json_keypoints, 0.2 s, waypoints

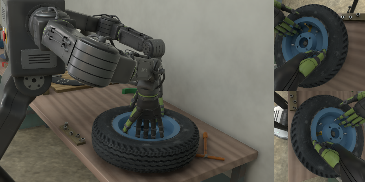R 267 -372 115, -23 -48 -85, 44 72 -53, 28, tips 69 88 87, 32 122 114, 6 139 115, -20 126 114, -46 110 96. L 413 -114 117, 29 47 -83, 39 74 55, 29, tips 68 -88 86, 32 -124 113, 6 -139 116, -21 -130 111, -47 -108 97. Base. Camera -151 -1181 607, 41 84 -34, 91 -41 7
{"right": {"points": [295.1, -314.3, 216.3, 256.8, -389.2, 127.5, 277.9, -354.9, 102.2], "thumb": [69.1, 87.6, 86.6], "index": [32.2, 121.5, 114.4], "middle": [5.6, 138.7, 115.4], "ring": [-20.4, 125.9, 113.6], "little": [-46.3, 109.9, 95.7]}, "left": {"points": [377.5, -170.6, 217.6, 422.2, -96.4, 130.9, 403.0, -132.3, 104.1], "thumb": [68.2, -87.9, 86.2], "index": [32.2, -124.1, 112.8], "middle": [5.5, -139.2, 115.6], "ring": [-21.2, -130.4, 110.6], "little": [-46.6, -108.1, 97.0]}, "base": [0.0, 0.0, 0.000]}

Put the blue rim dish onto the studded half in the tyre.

{"right": {"points": [308.3, -300.7, 230.5, 264.2, -379.7, 147.2, 286.0, -340.6, 116.3], "thumb": [68.9, 88.2, 87.0], "index": [31.8, 136.1, 104.6], "middle": [5.5, 139.3, 115.4], "ring": [-21.4, 128.9, 111.6], "little": [-43.0, 114.0, 93.3]}, "left": {"points": [372.0, -187.3, 232.8, 416.5, -108.2, 149.8, 394.6, -145.5, 119.5], "thumb": [68.5, -87.2, 86.4], "index": [32.0, -133.3, 106.1], "middle": [5.6, -138.9, 116.1], "ring": [-21.3, -130.4, 110.5], "little": [-45.6, -112.4, 93.9]}, "base": [0.1, 0.0, 0.001]}
